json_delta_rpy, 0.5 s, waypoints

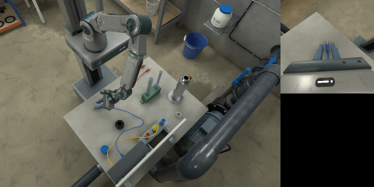R 386 -245 846, -45 -56 -70, -78 63 0, 25. Base. Camera 834 -416 1867, -29 36 -88, 68 73 7

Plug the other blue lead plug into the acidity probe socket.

{"arm": {"position": {"x": -2.1, "y": -3.1, "z": -29.2}, "rotation": {"roll": 0.0, "pitch": 0.0, "yaw": 0.1}}}
